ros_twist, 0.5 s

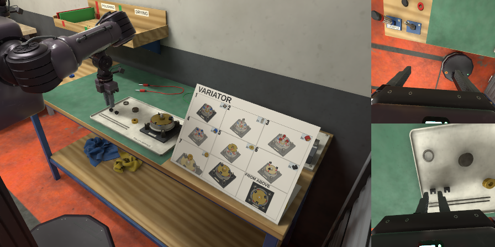R 490 21 46, 0 -1 -100, -14 -99 1, 22. L 360 453 280, 0 0 -100, 0 -100 0, 110. Base. Camera -254 -843 661, 71 43 -56, 52 -86 0

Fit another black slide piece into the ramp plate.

right_twist: {linear: {x: 0.000, y: -0.001, z: -0.033}, angular: {x: 0.00, y: 0.00, z: 0.05}}
right_gripper: {position: 0.022}
left_twist: {linear: {x: 0.000, y: 0.000, z: 0.000}, angular: {x: 0.00, y: 0.00, z: 0.00}}
left_gripper: {position: 0.110}
cmd_vel: {linear: {x: 0.000, y: 0.000}, angular: {z: 0.000}}
